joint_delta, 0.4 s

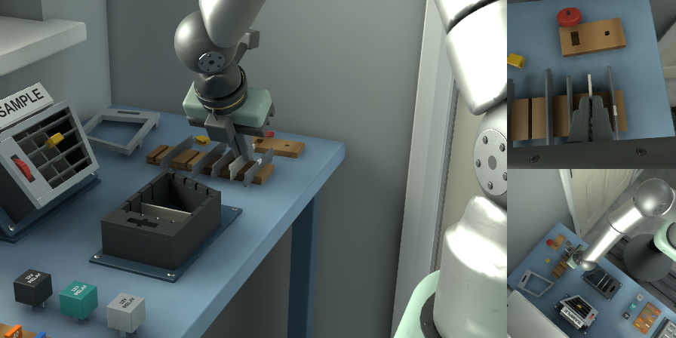R joints 49 43 20 108 100 -40 123, 454 -389 35, -1 -54 -84, -100 1 1, 2. Torso joints 503. Base. Camera 40 609 487, 34 -85 -41, -93 -38 2

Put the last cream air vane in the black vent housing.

R511465515509531496456498 B500500500
